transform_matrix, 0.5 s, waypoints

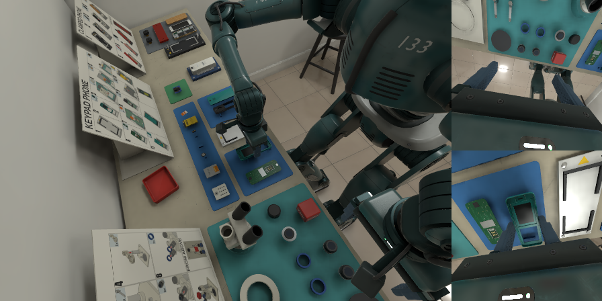R 374 -87 32, 0 0 -100, 2 -100 0, 47. L 330 298 230, 0 0 -100, 0 -100 0, 110. Base. Camera 516 289 665, -8 -54 -84, -92 37 -15
right matrix: 1.000 0.017 0.000 0.374 0.017 -1.000 -0.002 -0.087 0.000 0.002 -1.000 0.032; gripper: 0.047
left matrix: 1.000 0.001 0.000 0.330 0.001 -1.000 -0.001 0.298 0.000 0.001 -1.000 0.230; gripper: 0.110
base: 0.000 0.000 0.000

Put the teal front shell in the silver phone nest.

right matrix: 1.000 0.017 -0.001 0.385 0.017 -1.000 -0.002 -0.178 -0.001 0.002 -1.000 0.043; gripper: 0.044
